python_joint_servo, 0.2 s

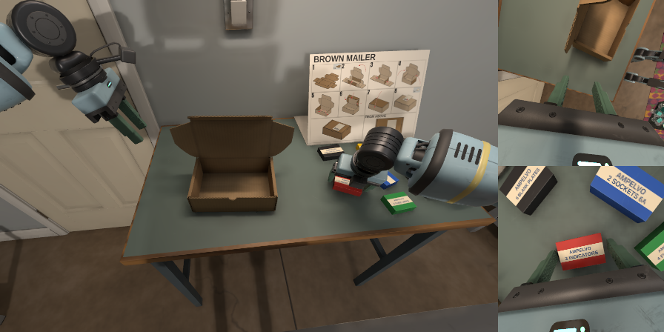R joints 92 58 -80 106 56 -79 77, 537 -348 19, 30 -16 -94, -46 -89 0, 93. L joints 118 39 -79 79 103 -90 -43, 591 203 217, 2 -32 -95, -100 -9 1, 45. Torso joints 417. Base. Head -6 47. Camera 188 -9 504, 68 -7 -73, -11 -99 0
right.servo_j([1.606, 1.014, -1.389, 1.847, 0.978, -1.387, 1.352])
right.gripper.move(0.093)
left.servo_j([2.061, 0.678, -1.381, 1.373, 1.792, -1.565, -0.753])
left.gripper.move(0.045)
torso.move(0.417)
base.move(0.000, 0.000, 0.000)
head.move(-0.108, 0.820)

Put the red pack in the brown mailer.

right.servo_j([1.621, 1.014, -1.419, 1.841, 0.981, -1.371, 1.359])
right.gripper.move(0.086)
left.servo_j([2.059, 0.678, -1.382, 1.372, 1.792, -1.563, -0.754])
torso.move(0.418)
